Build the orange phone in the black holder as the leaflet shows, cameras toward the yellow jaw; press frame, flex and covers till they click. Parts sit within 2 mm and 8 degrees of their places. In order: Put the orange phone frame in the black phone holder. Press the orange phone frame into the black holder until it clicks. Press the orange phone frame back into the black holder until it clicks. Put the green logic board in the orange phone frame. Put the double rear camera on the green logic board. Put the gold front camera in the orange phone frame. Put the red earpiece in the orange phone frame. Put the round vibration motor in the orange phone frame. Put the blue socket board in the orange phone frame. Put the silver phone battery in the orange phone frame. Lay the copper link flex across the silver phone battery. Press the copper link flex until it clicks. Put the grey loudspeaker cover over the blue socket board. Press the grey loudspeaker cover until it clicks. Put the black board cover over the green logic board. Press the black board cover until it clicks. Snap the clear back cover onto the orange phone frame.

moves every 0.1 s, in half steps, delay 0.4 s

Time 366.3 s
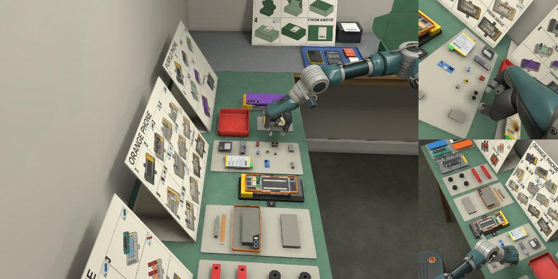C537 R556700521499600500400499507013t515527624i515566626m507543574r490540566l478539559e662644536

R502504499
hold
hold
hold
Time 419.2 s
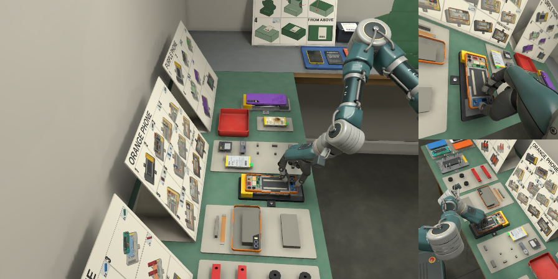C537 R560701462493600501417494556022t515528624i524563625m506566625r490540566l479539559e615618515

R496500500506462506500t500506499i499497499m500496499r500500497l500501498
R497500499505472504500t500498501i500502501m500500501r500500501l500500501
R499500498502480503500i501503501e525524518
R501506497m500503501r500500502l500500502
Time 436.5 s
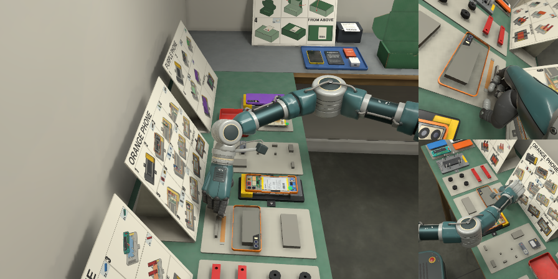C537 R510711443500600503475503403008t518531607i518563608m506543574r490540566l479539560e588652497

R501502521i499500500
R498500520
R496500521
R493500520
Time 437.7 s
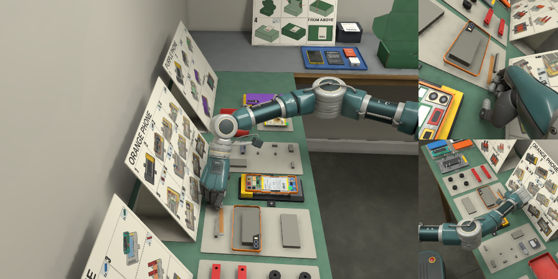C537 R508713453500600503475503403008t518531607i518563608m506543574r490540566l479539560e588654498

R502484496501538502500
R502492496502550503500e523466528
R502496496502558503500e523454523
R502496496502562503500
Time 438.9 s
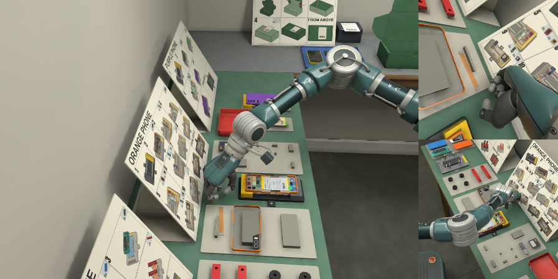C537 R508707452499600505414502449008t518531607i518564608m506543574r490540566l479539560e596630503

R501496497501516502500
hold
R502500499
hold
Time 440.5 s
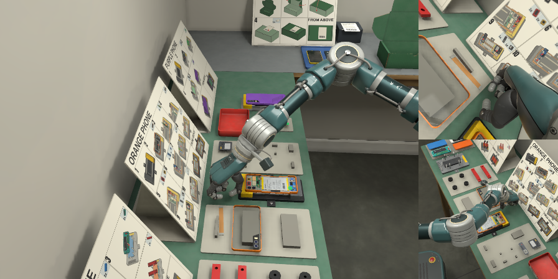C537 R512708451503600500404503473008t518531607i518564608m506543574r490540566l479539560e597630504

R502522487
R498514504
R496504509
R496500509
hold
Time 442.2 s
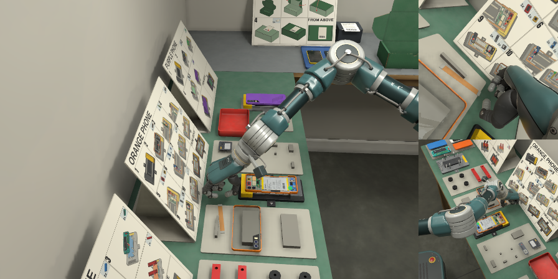C537 R509707451500600504400500490008t518531607i518564608m506543574r490540566l479539560e594626499

hold
R500518484
R498534473
R497536476
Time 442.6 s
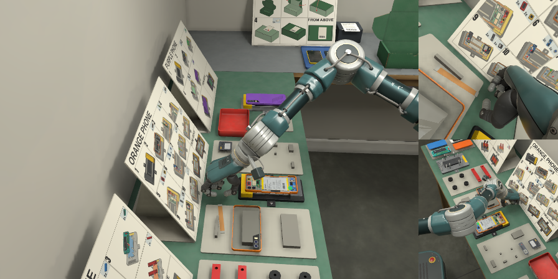C537 R508707452499600505400500495008t518531607i518564608m506543574r490540566l479539560e594626498

R499522491
R502510499
hold
hold
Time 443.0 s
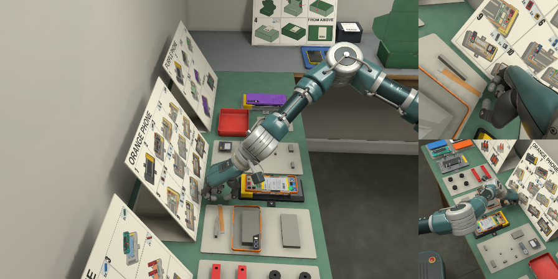C537 R508710449499600505400500495008t518531607i518564608m506543574r490540566l479539560e592628496

Rt500505500i501495500
hold
Ri500494500
Ri500495500
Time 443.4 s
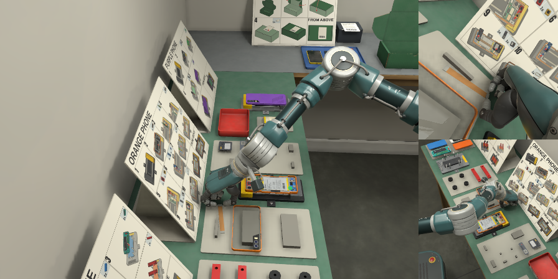C537 R508713448499600505400500495008t518531607i518564608m506543574r490540566l479539560e591629495

Ri500495500
Rt500497499i500499499
Rt501501497i501496497m500500499r500500498l500500499
Rt501505496i501495496m500500497r500500497l501500497
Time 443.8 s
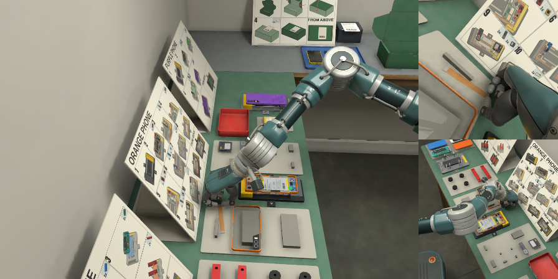C537 R508713448499600505400500495001t518535607i518559608m506543574r490540566l479539560e591629495

R501492497t501508496i502492496e500492496
R501480497m500500497r500500497
R509460499500506500500m500500497r500500497l501500498
R523444503500518500500m500500497l500500498
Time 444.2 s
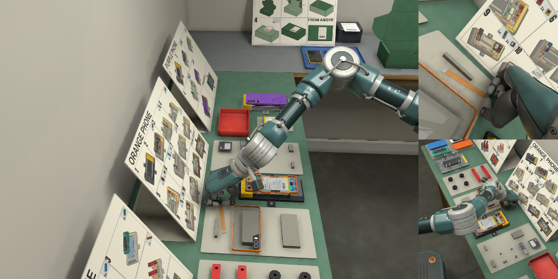C537 R508713448499600505400500495002t518533606i519557607m506543573r490540566l478539559e591630495

R537446508498532501500m500500497r500500497l500500498
R553470511499546503500m500500497r500500497l500500498e518460499
R564492514498558501500e512466493
R569500515498564501500i500492496m500500497r500501497l500501498e507472489
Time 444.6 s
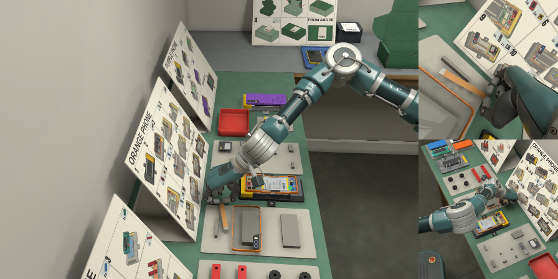C537 R508708449500600505400500497001t518534606i520556608m506543569r490540562l479539556e592627495

R570502517498566501500e505478488
R573500517498568501500e504482486
R573500517500568500500m500501498r499501499l500501499e501484486
R573500517500568500500e498488485
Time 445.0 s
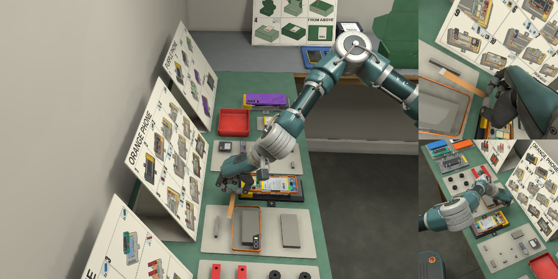C537 R519703452500600504405499530001t518534606i520556608m506544566r491540559l479540554e596618496

R573502517500568500500e497490488
R573502517499568498500r500501499l500501499e499494491
R573502517499566498500e499496494
R573500517499566498500e500498496
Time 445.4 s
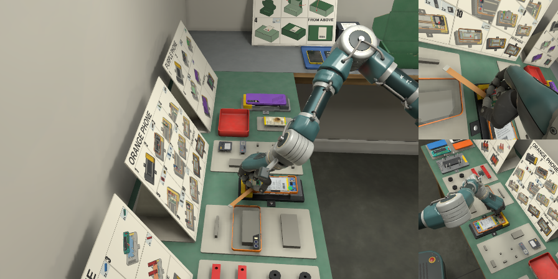C537 R533703456500600502428499570001t518534606i518556608m506544563r490541557l478541552e598614494

R572500516501566497500
R566502514500560496500
R553506511498550497500
R540516509499538498500
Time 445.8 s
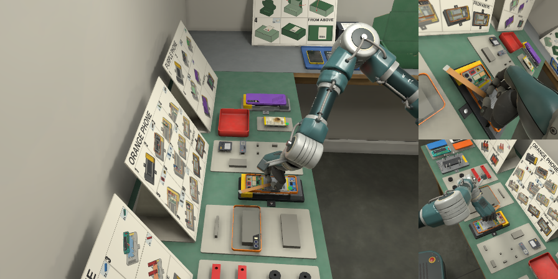C537 R547703460500600501467500594002t518534606i518556608m506545563r490542556l478542551e598612492

R525518504501524497500
R512512500
hold
hold
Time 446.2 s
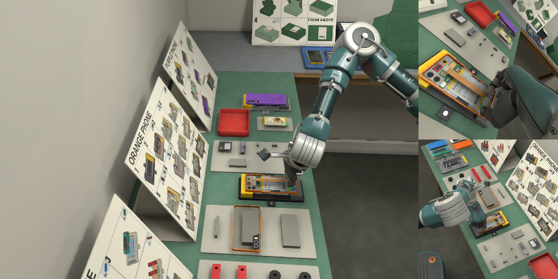C537 R559704464502600499506501600002t518534606i518556608m506545563r490542556l478542551e599612494

hold
R503504498498490504500
R504506500496484505500
R505504501498486504500
hold
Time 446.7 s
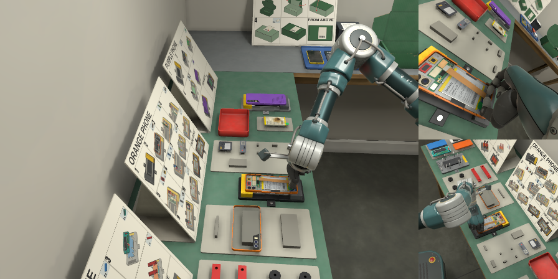C537 R561706464503600500513500599002t518534606i518556608m506545563r490542556l478542551e598614494

R501500497
hold
hold
hold
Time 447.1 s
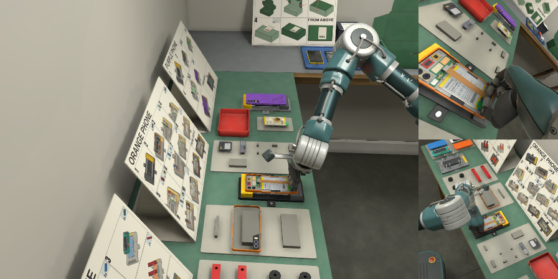C537 R562707465501600498505502600002t518534606i518556608m506545563r490542556l478542551e599614496

R499500498
Rt499507497i502491495r500501500
hold
hold
R502498496503502501500
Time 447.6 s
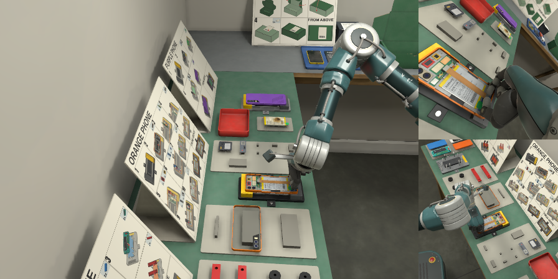C537 R562707465501600498505502600002t518534606i518556608m506545563r490542556l478542551e599614496

R502498496503504501500
R501500497
R500500500500502500500
hold
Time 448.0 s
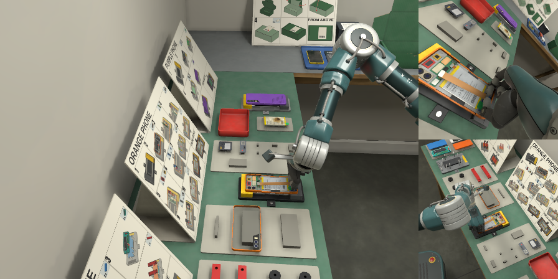C537 R562707465501600498505502600002t517533607i519556608m506545563r490543556l478542551e599614496

Rt501508495i501493495
hold
R501500497500506500500
R501498497499516498500
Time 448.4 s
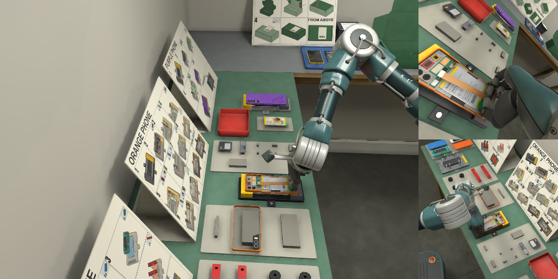C537 R562707465500600499507501600002t517533607i519556608m506545563r490543556l478542551e599614495

R501498497498520497500
hold
hold
R503500498
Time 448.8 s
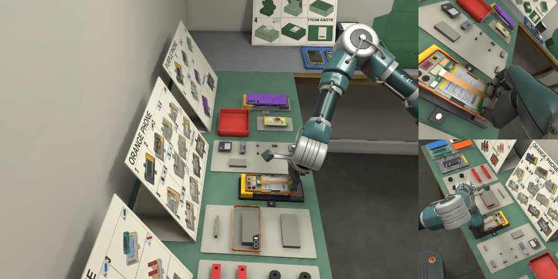C537 R562707465500600499509501600002t518533607i519556607m506545563r490543556l478542551e599614495

hold
Rt500507496i501495497
Rt500502499i500498499
Rt500499500i500501500
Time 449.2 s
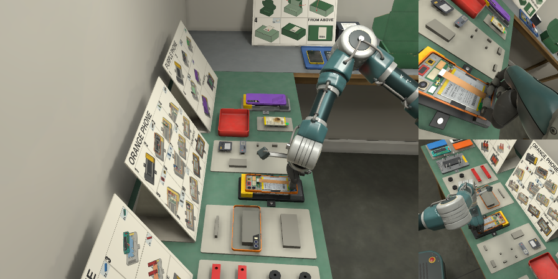C537 R562707465502600498517502599002t518533607i519556607m506545563r490543556l478542551e598615495

Rt500498500
Rt500497500i500503500
Rt500498500i499505500m500499503r500499502l500499502
Rt500501499m500499507r500497504l500499503
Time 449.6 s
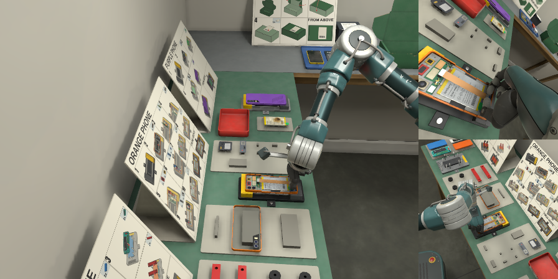C537 R562707465502600498517502599002t518533607i519556607m506545563r490543556l478542551e598615495

Rm500498507r500498506l501498506
R501498497m500500506r500499504l500499503
R501492497i500500501m500500502r500500502l501498504
R501484497m500500502r500500502l501499503
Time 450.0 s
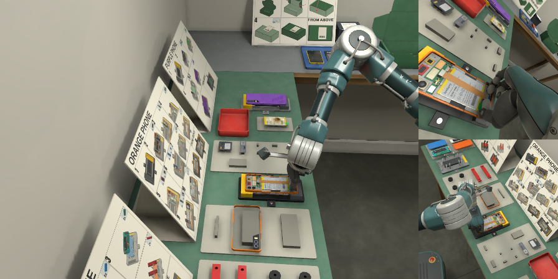C537 R562707465502600498517502599006t518531607i518559607m506544564r490542557l478542552e598615495

R501472497m500500502l501499503e511482498
R501464497r500500502e513478499
R501472497m500500502r500500502l500500501e512484500
Rm500501502r500500502
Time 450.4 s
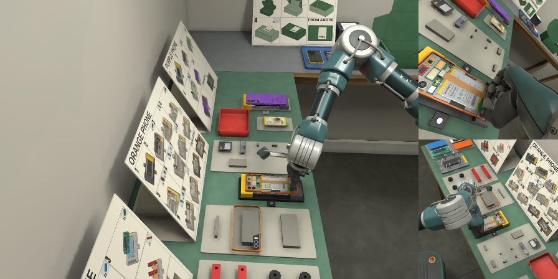C537 R562706465502600498517502599005t518532606i518561608m506543571r490541562l478539557e598615495

hold
hold
hold
Rt500499502i499502502
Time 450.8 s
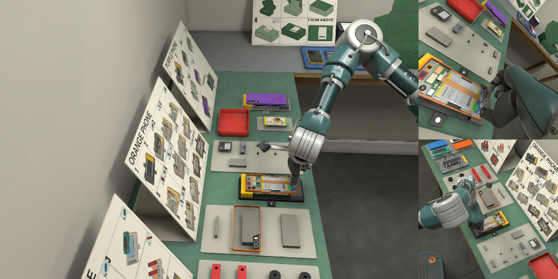C537 R562701465502600498516502599005t518532606i518561608m506543573r490540565l479539559e601611495

Rt500493509i498510511
Rt501478517i497527517
Rt500464516i496536513
Rt500466509i499531505
Rt498476500i501516499
Rt497489498i501508499
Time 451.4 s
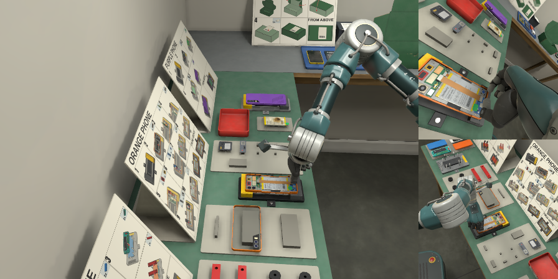C537 R562701465502600498517502599008t518531609i517564612m507544574r490540566l479539559e601611495

hold
hold
Rt500499500
R499498498500494500500t500504501i500495501
